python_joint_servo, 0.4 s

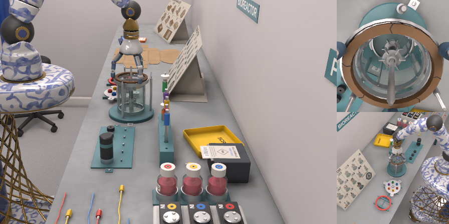R joints -42 26 -26 116 17 41 -2, 439 140 172, 0 0 -100, 99 13 0, 127, tips 0 -72 147, 61 35 148, -62 36 148. Torso joints 578. Base. Camera 702 -1297 668, -7 91 -41, 100 9 3
arm.servo_j([-0.734, 0.462, -0.453, 2.031, 0.297, 0.715, -0.031])
arm.gripper.move(0.127)
arm.move_thumb(0.000, -0.072, 0.147)
arm.move_index(0.061, 0.035, 0.148)
arm.move_middle(-0.062, 0.036, 0.148)
torso.move(0.578)
base.move(0.000, 0.000, 0.000)

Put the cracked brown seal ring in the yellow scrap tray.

arm.servo_j([-0.737, 0.454, -0.457, 2.031, 0.290, 0.723, -0.026])
arm.gripper.move(0.110)
arm.move_thumb(0.000, -0.066, 0.148)
arm.move_index(0.051, 0.029, 0.149)
arm.move_middle(-0.053, 0.030, 0.149)
